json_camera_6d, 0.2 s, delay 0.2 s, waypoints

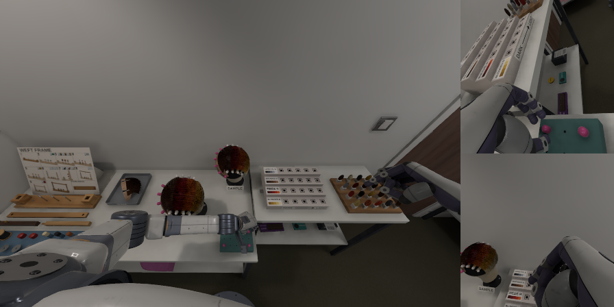R 366 80 400, -57 32 76, 18 -85 50, 0, tips 21 44 81, 18 48 125, 6 44 75, -10 40 66, -22 39 59. L 90 376 753, 4 70 71, -87 38 -32, 23, tips 15 -28 124, 24 -66 125, 7 -66 125, -10 -40 66, -22 -39 59. Base. Head 13 44. Camera 857, 0 -72 -70
{"right": {"position": [0.366, 0.080, 0.400], "rotation": [-0.805, -0.416, -0.423, 0.178, -0.849, 0.497], "gripper": 0.000, "thumb": [0.021, 0.044, 0.081], "index": [0.018, 0.048, 0.125], "middle": [0.006, 0.044, 0.075], "ring": [-0.010, 0.040, 0.066], "little": [-0.022, 0.039, 0.059]}, "left": {"position": [0.090, 0.376, 0.753], "rotation": [0.499, 0.602, -0.623, -0.865, 0.383, -0.323], "gripper": 0.023, "thumb": [0.015, -0.028, 0.124], "index": [0.024, -0.066, 0.125], "middle": [0.007, -0.066, 0.125], "ring": [-0.010, -0.040, 0.066], "little": [-0.022, -0.039, 0.059]}, "base": [0.000, 0.000, 0.000], "head": [0.233, 0.769]}

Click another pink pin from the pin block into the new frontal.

{"right": {"position": [0.366, 0.080, 0.399], "rotation": [-0.804, -0.416, -0.425, 0.176, -0.849, 0.499], "gripper": 0.000, "thumb": [0.021, 0.044, 0.081], "index": [0.017, 0.048, 0.125], "middle": [0.006, 0.043, 0.075], "ring": [-0.010, 0.040, 0.067], "little": [-0.022, 0.039, 0.059]}, "left": {"position": [0.090, 0.386, 0.761], "rotation": [0.501, 0.599, -0.624, -0.864, 0.387, -0.322], "gripper": 0.023, "thumb": [0.015, -0.028, 0.124], "index": [0.024, -0.066, 0.126], "middle": [0.007, -0.065, 0.125], "ring": [-0.010, -0.040, 0.065], "little": [-0.021, -0.039, 0.059]}, "base": [0.000, 0.000, 0.000], "head": [0.233, 0.769]}
